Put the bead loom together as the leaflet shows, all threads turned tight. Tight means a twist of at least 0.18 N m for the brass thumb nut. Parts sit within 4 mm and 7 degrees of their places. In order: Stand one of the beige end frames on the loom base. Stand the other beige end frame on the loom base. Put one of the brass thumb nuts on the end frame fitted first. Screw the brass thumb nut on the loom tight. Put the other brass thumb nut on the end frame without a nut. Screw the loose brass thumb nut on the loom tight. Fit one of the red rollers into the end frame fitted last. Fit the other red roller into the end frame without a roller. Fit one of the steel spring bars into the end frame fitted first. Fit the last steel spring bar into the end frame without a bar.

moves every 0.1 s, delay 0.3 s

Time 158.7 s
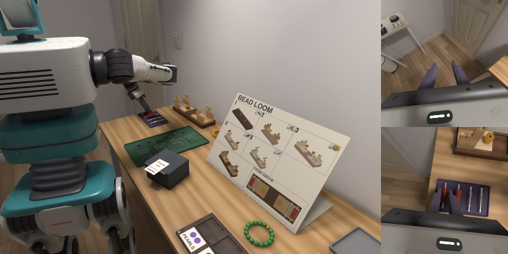C528 R434639564536590523553500415020e470567504 L289566524497571570600500504046e246528417

R519474508502500496500
R528472511503500495500
R536473515503500494500
R541476517503500494500
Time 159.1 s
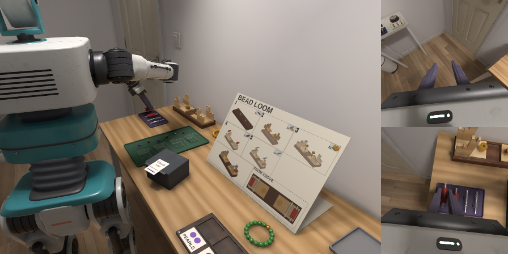C528 R439630566539589525554500416020e473563504 L289566524497571570600500504046e246528417

R543479518
R544482518501499500500
R544486518499499503500
R542491517497499505500
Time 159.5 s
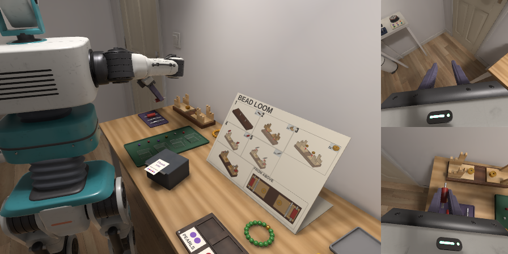C528 R456619573545585528554500416020e479558502 L289566524497571570600500504046e246528417

R536500515497500505500
R529508512497500505500
R520513508498499504500
R512515505
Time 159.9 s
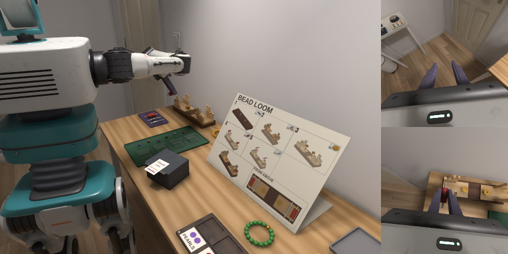C528 R472615580540588526555500416020e485554499 L289566524497571570600500504046e246528417

R505513502500500500500
R501509501
R500504500
hold
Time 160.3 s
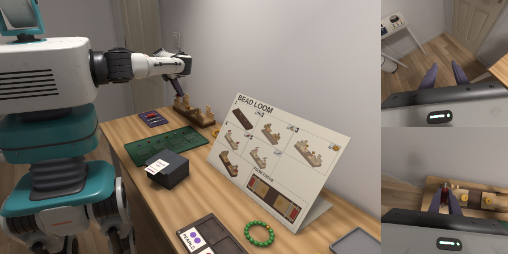C528 R480621583536590523555500416020e486555498 L289566524497571570600500504046e246528417

R500500500
hold
hold
R500501500500500501500
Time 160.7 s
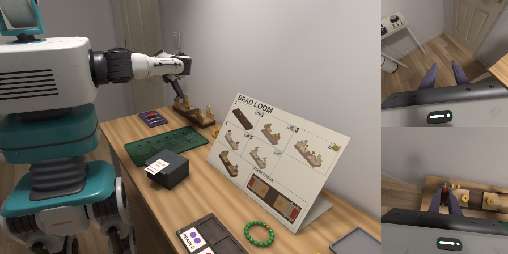C528 R480623583536590523555500416020e485556498 L289566524497571570600500504046e246528417

R501503499
R502505499499500501500
R501506500
R500507501
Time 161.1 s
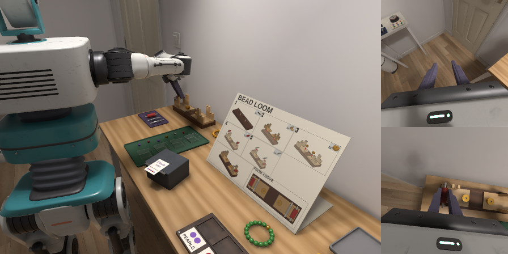C528 R480623583535591523555500416020e485556498 L289566524497571570600500504046e246528417

R500507500
R500506500
R500504500
hold
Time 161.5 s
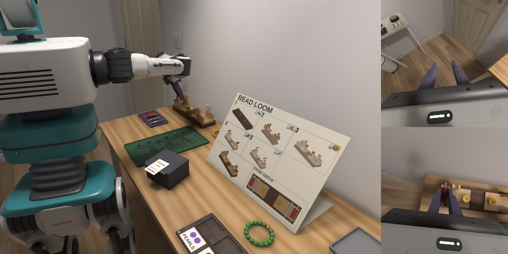C528 R480626583535591523555500416020e485557498 L289566524497571570600500504046e246528417

hold
hold
R500500500500500500510
R500500500500500500509
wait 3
